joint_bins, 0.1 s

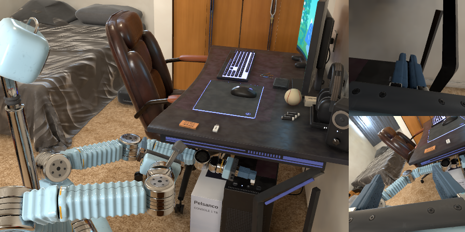R joints -8 -31 -27 115 52 80 110, 311 -255 909, 44 90 -9, 82 -44 -37, 92. L joints 17 91 68 57 -33 4 115, 815 -78 530, 70 -70 -13, -71 -70 -6, 7. Torso joints 197. Camera -54 -1049 1473, 40 79 -47, 89 -45 0

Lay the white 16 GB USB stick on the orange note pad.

123 141 120 120 126 133 117 141 130 110 108 155 126 106 139 1 127
